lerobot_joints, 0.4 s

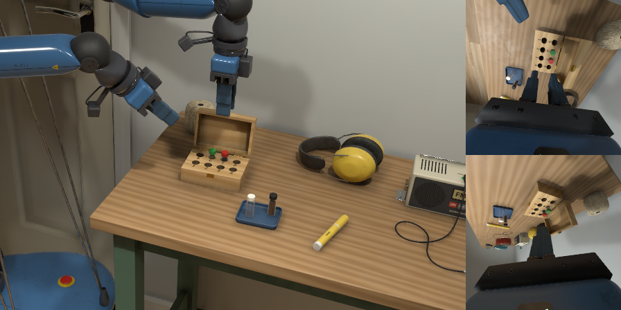R joints -24 -13 107 15 -52 -22, 451 1 163, 53 46 -71, -66 75 0, 0. L joints -18 23 80 0 -102 21, 548 62 182, 0 0 -100, -6 100 0, 24. Torso joints 831. Camera 892 -1111 808, -22 82 -52, 95 30 7
{"right_j1.pos": -24.2, "right_j2.pos": -12.6, "right_j3.pos": 107.3, "right_j4.pos": 15.1, "right_j5.pos": -51.9, "right_j6.pos": -21.7, "right_grip.pos": 0, "left_j1.pos": -18.3, "left_j2.pos": 22.7, "left_j3.pos": 79.5, "left_j4.pos": -0.2, "left_j5.pos": -102.2, "left_j6.pos": 21.5, "left_grip.pos": 25, "t1.pos": 830.6}

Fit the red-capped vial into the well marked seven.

{"done": true}
